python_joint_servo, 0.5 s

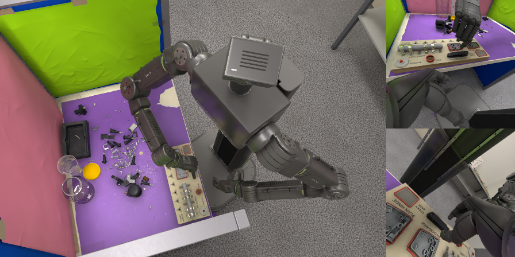R joints 36 29 -84 110 76 -67 -87, 229 13 73, 6 20 -98, -89 45 3, 16, tips 13 20 104, 13 59 105, 5 36 62, -9 34 56, -18 33 50. L joints -48 41 -17 126 45 -42 19, 120 127 41, -48 -49 -73, -88 30 38, 81, tips 13 10 103, 18 -89 104, 3 -90 105, -11 -90 102, -24 -88 86. Torso joints 806. Base. Camera 457 249 1385, -25 -26 -93, -79 61 4
right.servo_j([0.630, 0.514, -1.464, 1.912, 1.331, -1.163, -1.514])
right.gripper.move(0.016)
right.move_thumb(0.013, 0.020, 0.104)
right.move_index(0.013, 0.059, 0.105)
right.move_middle(0.005, 0.036, 0.062)
right.move_ring(-0.009, 0.034, 0.056)
right.move_little(-0.018, 0.033, 0.050)
left.servo_j([-0.839, 0.721, -0.301, 2.200, 0.788, -0.738, 0.333])
left.gripper.move(0.081)
left.move_thumb(0.013, 0.010, 0.103)
left.move_index(0.018, -0.089, 0.104)
left.move_middle(0.003, -0.090, 0.105)
left.move_ring(-0.011, -0.090, 0.102)
left.move_little(-0.024, -0.088, 0.086)
torso.move(0.806)
base.move(0.000, 0.000, 0.000)

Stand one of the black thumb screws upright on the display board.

right.servo_j([0.467, 0.379, -1.000, 1.794, 0.669, -1.195, -0.688])
right.move_thumb(0.013, 0.019, 0.104)
right.move_ring(-0.009, 0.034, 0.055)
